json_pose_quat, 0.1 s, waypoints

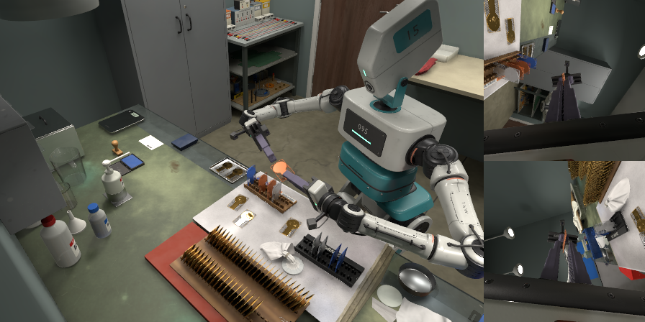R 463 -83 247, 10 99 -4, -42 0 -91, 16. L 462 34 246, 19 -98 -9, 42 0 91, 1. Base. Camera 914 750 942, -30 -74 -60, -92 40 -3
{"right": {"position": [0.463, -0.083, 0.247], "rotation": [0.682, -0.698, 0.186, 0.114], "gripper": 0.016}, "left": {"position": [0.462, 0.034, 0.246], "rotation": [0.671, 0.702, 0.225, -0.081], "gripper": 0.001}, "base": [0.000, 0.000, 0.000]}

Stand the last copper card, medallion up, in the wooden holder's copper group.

{"right": {"rotation": [0.679, -0.702, 0.184, 0.110]}, "left": {"position": [0.462, 0.033, 0.246], "rotation": [0.671, 0.702, 0.224, -0.081], "gripper": 0.000}}
